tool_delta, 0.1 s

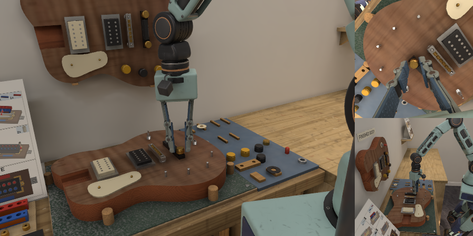R -10 316 647, 1 100 1, -100 1 1, 26. Base. Camera 412, -2 36 93, 100 5 0

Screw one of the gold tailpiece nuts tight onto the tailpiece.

R500500500500500500484 B500500500
